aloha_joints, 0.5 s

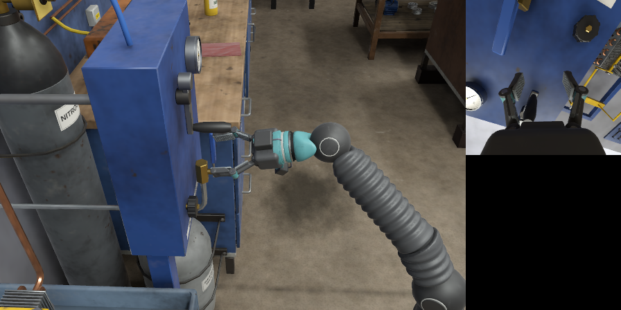R joints 7 1 50 29 56 131, 598 29 1170, 93 29 -22, -36 83 -43, 71. Torso joints 74. Camera 242 635 1711, 37 -70 -61, -89 -45 -3
[0.121, 0.025, 0.868, 0.504, 0.983, 2.285, 0.74, 0.074]

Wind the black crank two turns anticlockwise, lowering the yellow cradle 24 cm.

[0.121, 0.018, 0.884, 0.507, 0.973, 2.279, 0.74, 0.127]
